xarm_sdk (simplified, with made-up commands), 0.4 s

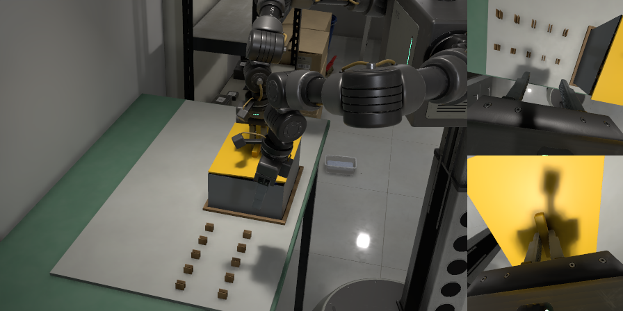R 487 23 993, -4 -1 -100, 95 -30 -4, 16. L 502 303 1022, 20 -7 -98, -30 -95 0, 60. Base. Camera 620 1438 1824, -4 -85 -52, -100 3 2
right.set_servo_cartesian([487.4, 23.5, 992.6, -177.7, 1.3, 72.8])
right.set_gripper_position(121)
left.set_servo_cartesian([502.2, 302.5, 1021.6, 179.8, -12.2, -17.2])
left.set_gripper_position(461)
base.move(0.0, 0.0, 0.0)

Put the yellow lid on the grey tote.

right.set_servo_cartesian([491.2, 24.6, 986.0, -178.7, 0.5, 72.8])
right.set_gripper_position(67)
left.set_servo_cartesian([502.0, 302.5, 1021.7, 179.8, -12.2, -17.3])
